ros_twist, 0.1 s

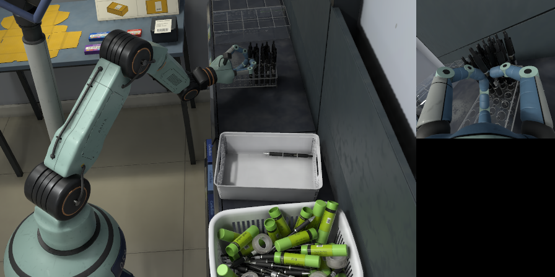R 485 568 99, 85 53 -1, 28 -48 -83, 7, tips 0 -11 130, 14 8 133, -7 1 130. Base. Camera 434 -744 1012, -7 72 -69, 100 1 -8

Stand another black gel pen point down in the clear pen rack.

twist: {linear: {x: 0.000, y: 0.000, z: 0.011}, angular: {x: 0.00, y: 0.00, z: 0.00}}
gripper: {position: 0.009}
thumb: {thumb_x: 0.000, thumb_y: -0.021, thumb_z: 0.011}
index: {index_x: 0.030, index_y: 0.011, index_z: 0.001}
middle: {middle_x: -0.031, middle_y: 0.010, middle_z: 0.001}
cmd_vel: {linear: {x: 0.000, y: 0.000}, angular: {z: 0.00}}
